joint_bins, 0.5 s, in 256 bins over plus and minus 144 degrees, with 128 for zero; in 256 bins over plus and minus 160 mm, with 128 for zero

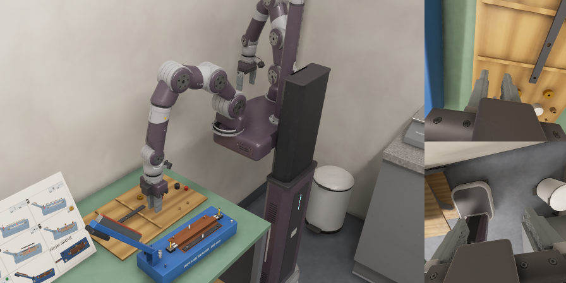R joints 20 10 6 137 0 27 -20, 304 -278 253, 0 0 -100, 0 -100 0, 94. L joints 81 39 24 105 -3 13 10, 111 534 87, -1 -1 -100, 100 -2 -1, 24. Torso joints 780. Base. Camera -810 1410 1127, 52 -68 -51, -77 -63 5

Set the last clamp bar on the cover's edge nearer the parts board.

128 128 128 128 128 128 128 255 118 134 126 120 128 132 139 64 128 128 128 128
